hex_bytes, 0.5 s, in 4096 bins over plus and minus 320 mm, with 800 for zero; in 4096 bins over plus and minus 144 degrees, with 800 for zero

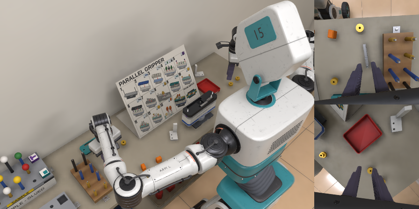R 380 1128 1236, 0 100 0, 15 1 99, 30. L -207 1152 726, 1 100 0, -68 1 -73, 26. Base. Camera 2070, 0 74 67, 100 0 0

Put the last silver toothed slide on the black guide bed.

800800800800800800C498017FE82E800800800CC0800800800
